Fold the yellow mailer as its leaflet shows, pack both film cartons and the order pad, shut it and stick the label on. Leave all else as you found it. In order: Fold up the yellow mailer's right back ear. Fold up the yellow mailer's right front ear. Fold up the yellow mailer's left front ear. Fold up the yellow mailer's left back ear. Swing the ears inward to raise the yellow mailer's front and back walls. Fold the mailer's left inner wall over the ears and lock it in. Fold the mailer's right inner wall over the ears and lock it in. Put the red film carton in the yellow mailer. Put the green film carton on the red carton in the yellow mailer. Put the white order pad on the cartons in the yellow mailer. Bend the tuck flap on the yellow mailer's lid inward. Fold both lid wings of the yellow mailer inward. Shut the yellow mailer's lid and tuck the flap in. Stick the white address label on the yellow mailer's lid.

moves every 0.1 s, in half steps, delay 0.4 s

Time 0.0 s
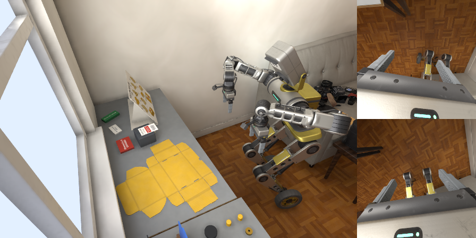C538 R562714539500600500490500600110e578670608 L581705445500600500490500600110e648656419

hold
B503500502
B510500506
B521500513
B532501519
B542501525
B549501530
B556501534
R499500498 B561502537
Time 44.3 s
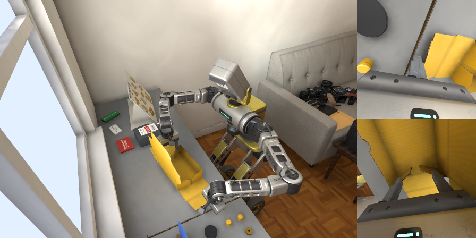C538 R469734466500600499414500449077e466692538 L517750387487597521450476583000e596696381

L488498515
L486488522503498501500
L486474522511498505500
L482468527516500509500
L475470538516500509500
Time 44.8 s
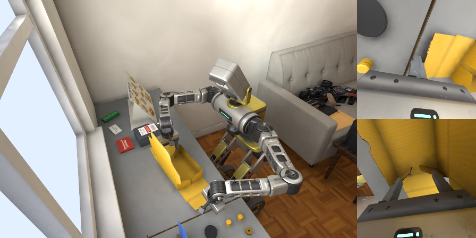C538 R469734466500600499414500449077e466692538 L517749388488597520450476583000e596696381

L471468546512500507500
L471462546
L471452543
L469448547
L465450552e462474504
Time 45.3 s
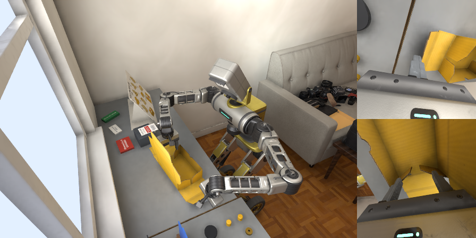C538 R469734466500600499414500449077e466692538 L513742395482594529451466580000e595695381

L462458559
L461470560
L461482560
L467494548501500502500
L478506529
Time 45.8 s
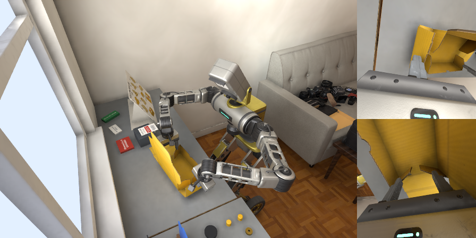C538 R469734466500600499414500449077e466692538 L505729408482594530451465580000e586691382

L489518512503500501530
L494524506503500501500
L494528506504500502540
L492532510505500504530
L487532516504500502532
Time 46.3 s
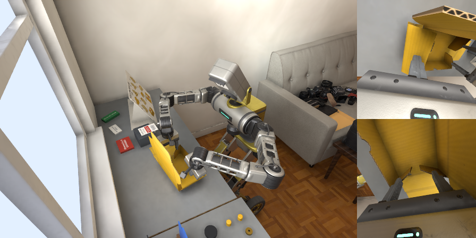C538 R469734466500600499414500449077e466692538 L498726419481593531451464580000e576688383

L484524523503500501500
L482518524496500498491
L484516520484500491500e460482512
L491520511472500487488
L492524506464498490500
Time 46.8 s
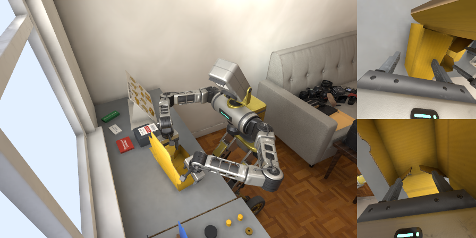C538 R469734466500600499414500450077e466692538 L496733423479592534452460578082e576691383

L495530496459496496495
L494532492459496503500
L494530487460498512493
L493526483460498519500
L493522483462500523492
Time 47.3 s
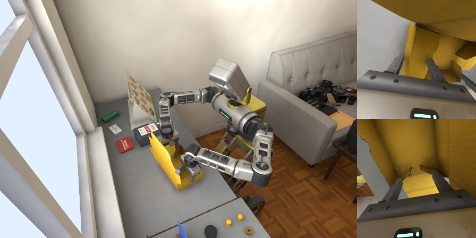C538 R469734466500600499414500450077e466692538 L493738426485598514449480584056e566687386

L494516480463500524500e497494502
L497508481463502524489e495492503
L501502483463504520500e490490507
L503500483472502512500e490494507
L503500486486500504500
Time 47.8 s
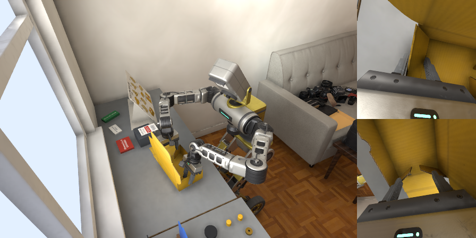C538 R469734466500600499414500450077e466692538 L492744423470593477448504586041e562685388

hold
hold
hold
hold
hold
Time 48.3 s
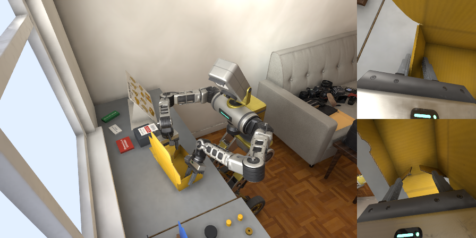C538 R469734466500600499414500450077e466692538 L492745421457581459449516585031e560683389

hold
L501502490497498499497
hold
L502502489498498497497
L501504487
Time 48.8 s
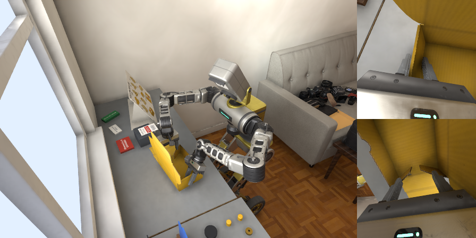C538 R469734466500600499414500450077e466692538 L492745420457581460449516585031e561683389

L501504487499498498497
hold
L502504489497496499497
L502504489
L501504487498498497497
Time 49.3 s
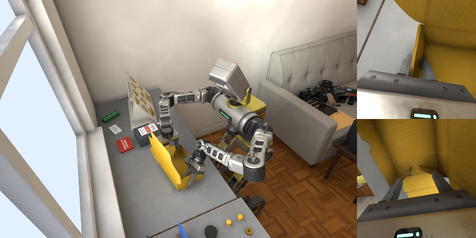C538 R469734466500600499414500450077e466692538 L492745420458581460450516585026e561684389

L502510489
L501514490498498497497
L501520490
L501526490498498497497
L502530492
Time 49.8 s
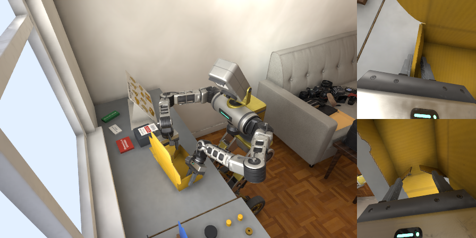C538 R469734466500600499414500450077e466692538 L493746420457581460449516585022e561684388

L500536493498498497497
L500542493
L500546493
hold
hold
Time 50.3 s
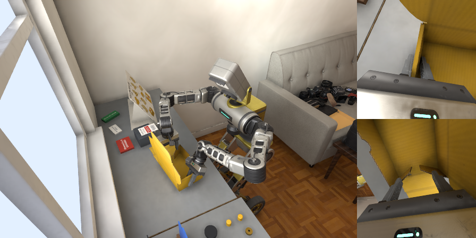C538 R469734466500600499414500450077e466692537 L493746419457580458448516584020e561685388

L498542494
L497542495497502499503
hold
hold
hold
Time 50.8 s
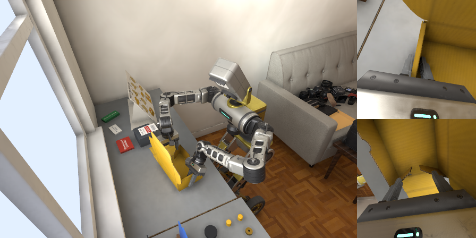C538 R469734466500600499414500450077e466692537 L493747419459581458448517584020e561685388

R497510507 L497530495501502504500
R491486511503504501500 L497524495503502505495
R482464519501526502500 L497518495504500507500
R476450526499552503474 L494514494504500509490
R476464533500572500500e498474533 L495506496505500511500
R477482537500580500460 L497502495504500509492
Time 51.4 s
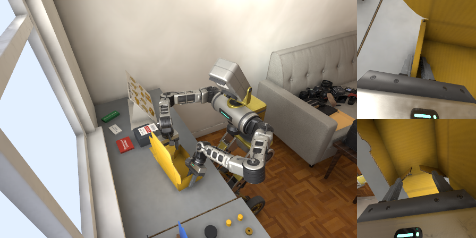C538 R469734467501600500414501450078e466692537 L493748419459582460449516584023e561686388

R481492532500572500468 L496498493501500509500
R485494524500558500467 L500494493499500506494
R492500513500546500500 L508498483497500502495
R500506500500540500500 L516500470496500501495
R504510492500544500500 L523502458496498501495e541496489
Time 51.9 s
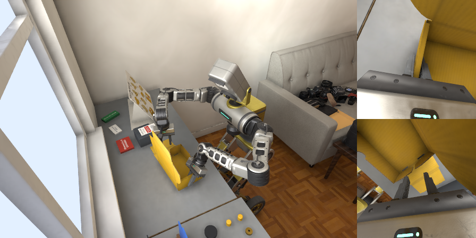C538 R464726475500600500400500497033e466687545 L493748420455583467448505585012e566687386

R506512491500554500500 L527502453e550498488
R503514493500560500500 L529502450496500498500
R502516496500560500500 L529504450
R498526504503556501500e499502506 L527504451
R492536513504548502500 L528502452
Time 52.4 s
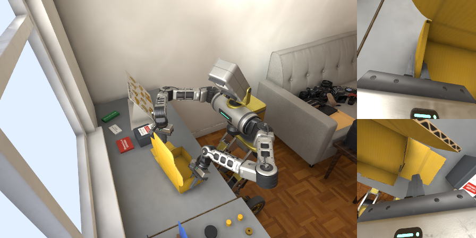C538 R462725477500600500409500542000e465687547 L496747414452582468448503585009e574687384

R483546526505532504500 L524506460491500497500
R480552535506514506500 L517514472486500493510
R482544531505504504500 L509520482478500488504
R486530522504500502500 L505524489478500488500
R491518511 L503526493486500493500
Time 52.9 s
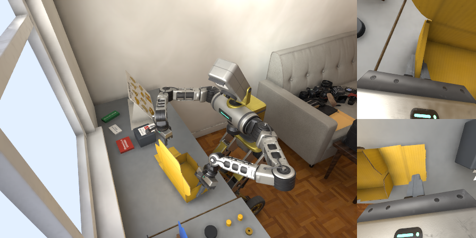C538 R462731477499600502442498582000e465688548 L503747401453582469448503585009e590690381

L501526494492498496496
hold
hold
hold
hold
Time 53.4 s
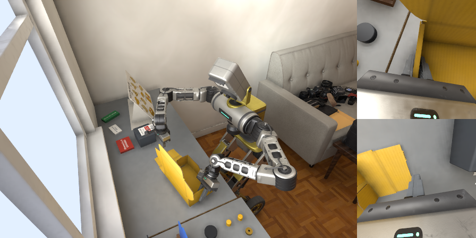C538 R458741484496600505448493585000e464692553 L506747398457581461450514585016e589690382

hold
hold
R501500497
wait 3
R493518493502498499500
R487534487502496499500
R485544488500494500500
R486540490500494500500
R491534494
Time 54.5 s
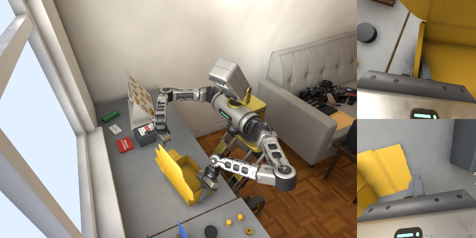C538 R458741484496600505448493585000e464692553 L506747398457581461450514585015e589690381

R497524495
R502514492
R505506489
R507504486
R507504486
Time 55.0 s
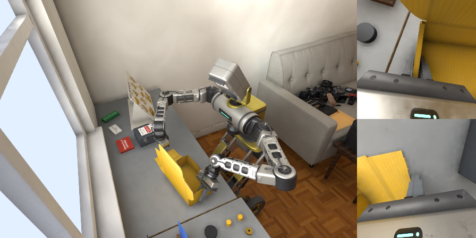C538 R456750482496600506445493583000e464697550 L506747398457581461450514585015e589690382

R505502489
hold
R504498492
R504492492
R503488491
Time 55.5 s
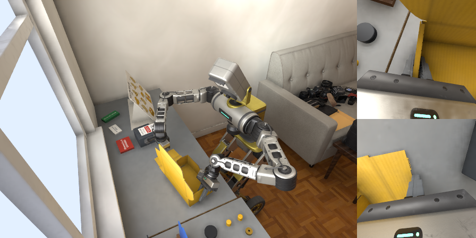C538 R456751480496600506445492583000e464697548 L506747398457581461450514585015e589690382

R505486489
R507482488495498496500
R508476487491498494500e500486507
R511472483487498492500
R513470479484500491500
R517468474482500488500
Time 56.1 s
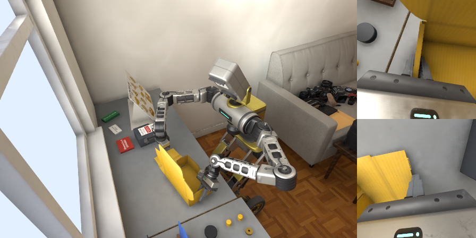C538 R457749480496600507445492583000e464696548 L506747398457581461450514585015e590690381

R519468471481498486500
R519476471482498488500
R517484474486498490500
R504490492491498494500
R492496513495498496500
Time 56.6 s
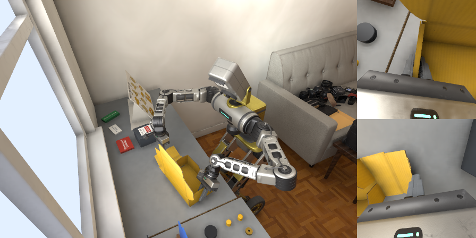C538 R458741477502600497445504583000e464694550 L506747398457581461450514585015e590690381

R482512527495500496500
R478530532494500494500
R478544529494500494500
R484550520495500496500
R491546508495500496500
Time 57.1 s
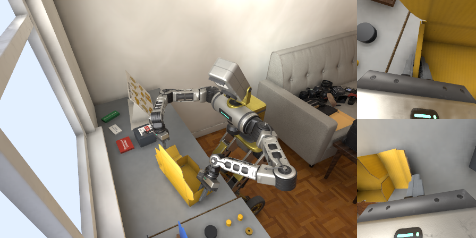C538 R460736475509599486445516582000e464695553 L506747398457581461450514585015e589690381

R496538501
R497524499499500498500
hold
R499502498
hold
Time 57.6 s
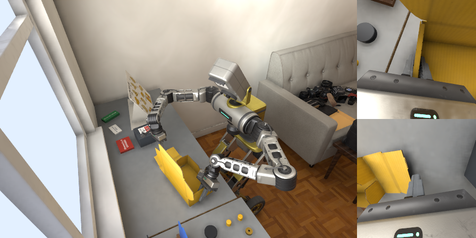C538 R456746481513597481446523581000e465701562 L506747398457581461450514585015e589690381

R499500496
R504500488496500498500
R510498479494502494500e499498496
R515486476491502494500e498492494
R514472474490500492500
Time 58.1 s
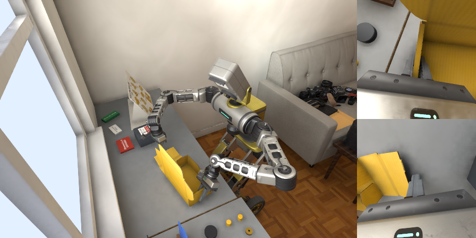C538 R456749481513597480446524580000e465703562 L506747398457581461450514585015e589690381

R519468468490498492500
R525468459491498494500
R528464455495500496500
R526456456
R528450455
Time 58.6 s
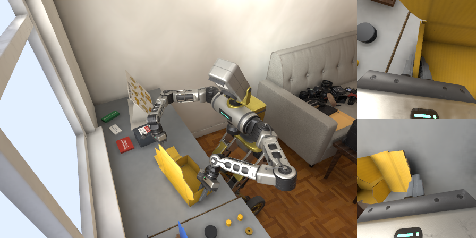C538 R459745477518595473448532579000e465702561 L506747398457581461450514585015e590690382

R530448451
R535454445
R538462438
R538476438
R534488443e510482450
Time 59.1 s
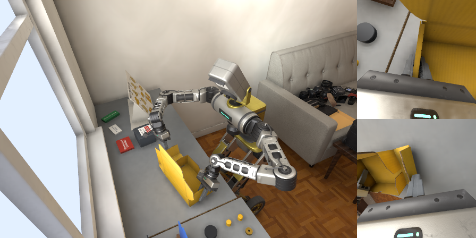C538 R466733466520593470448535578000e464698553 L506747398457581461450514585015e590690381

R524502460
R513514477499500498530
R505522489498500497500
R503526493496500498540
R503532491496500498530
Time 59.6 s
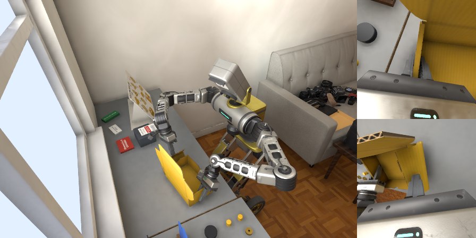C538 R475725451520593470448535578000e466692538 L506747398457581461450514585015e590690382

R507536486496498498532
R512530478498498497500
R516520473499500498491
R515518476509500506500
R508518483520500516484
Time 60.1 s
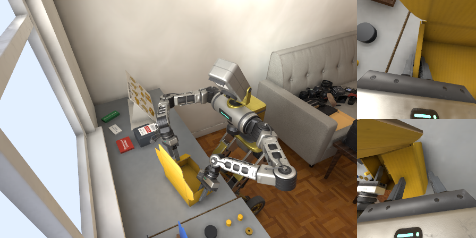C538 R477729449521592467449539577060e466695537 L506747398457581461450514585015e590690381

R504522488526502524500
R496530493524504532496
R491532497518504538500
R487530499511504541493
R484528501504502543500e508478487
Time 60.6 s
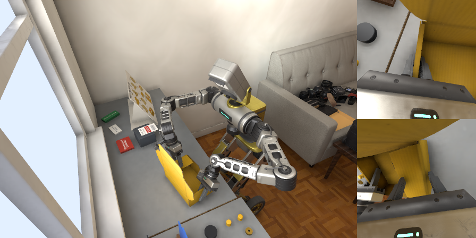C538 R481735443515595474447530579060e468695530 L506747398457581461450514585015e590690381

R481528501498502544490e506480494
R479520502494500545492e503484498
R479514502493498543490e503486498
R482506505496496541500e507480493
R488502508498496537500e510484486
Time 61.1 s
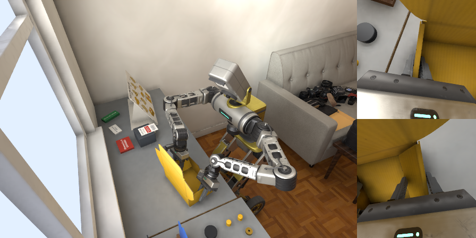C538 R478742444479596485444501583040e472689522 L506747398457581461449514585015e589690382

R490504507501498523500
R492504506504502509497
hold
hold
R492508506
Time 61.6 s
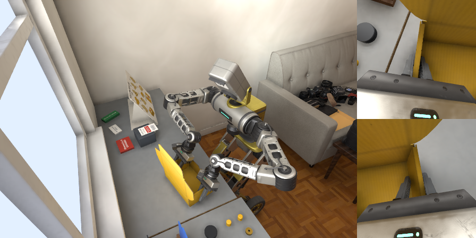C538 R475744445446581478444485582032e474685520 L506747398457581461449514585015e589690382

R492508506504502502497
R492510506
R492510506506502501497
R490512507
R491512508506504501497
R491514508
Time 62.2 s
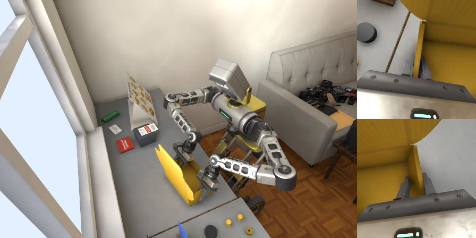C538 R475744445445580478444485582031e474684520 L506747398457581461449514585015e589690381

R489516509
R489516509506502501497
R489518509
R489522509507504500500
R489528509507504500497
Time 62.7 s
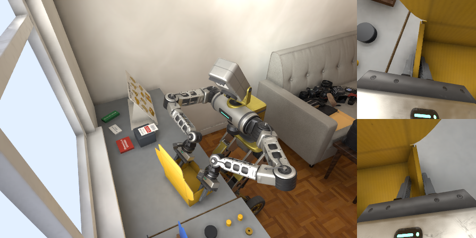C538 R475744445445580477444485582030e473684520 L506747398457581461449514585015e589690381

R489536509
R489542509
R488548511
R489550512
R491548511513504498497
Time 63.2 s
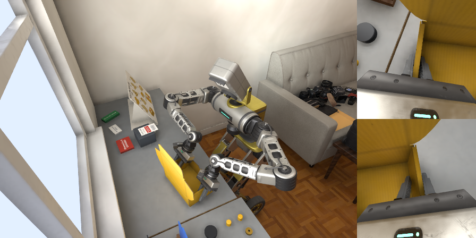C538 R475744445445580476444486582029e473685521 L506747398457581461449514585015e589690382

R489544509
R489544509
hold
R489542509510504501500
R489542509
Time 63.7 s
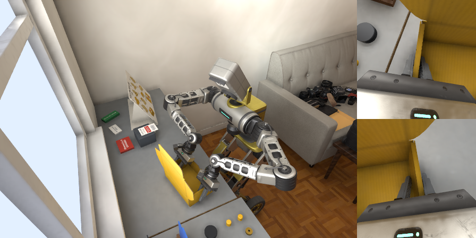C538 R475747445445580475444486582028e473687521 L506747398457581461449514585015e589690382

hold
R489542509510504501497
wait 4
R489538509
R489534509
R489530509
R489524509
R489518509
R489514509
R489508509
R490502507
R492498506507502503497
R492492503504502502497
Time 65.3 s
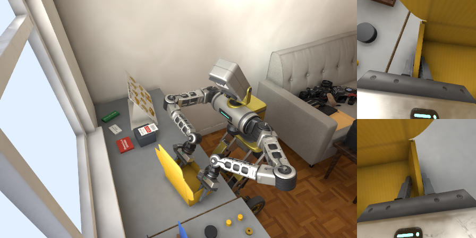C538 R475747445445580476444486582028e473687521 L506747398457581461449514585015e589690382

R494490502504502502497
R494490502504502502497e503486498
R496492501
R496494501501502502497
hold
